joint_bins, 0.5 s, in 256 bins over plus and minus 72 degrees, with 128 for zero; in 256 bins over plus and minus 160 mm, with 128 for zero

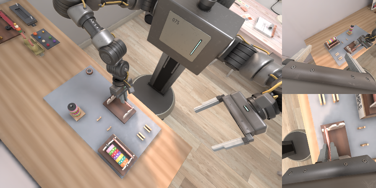R joints 103 22 -112 119 -49 -7 -84, 470 -56 868, 14 36 -92, 99 -6 12, 11. L joints 125 59 -77 130 -73 7 -61, 494 245 1194, 64 -42 -64, -70 -66 -27, 110. Torso joints 658. Camera 718 86 1566, -43 -12 -89, -59 79 18

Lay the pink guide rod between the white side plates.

125 128 127 127 129 126 126 20 128 128 128 128 128 128 128 255 128
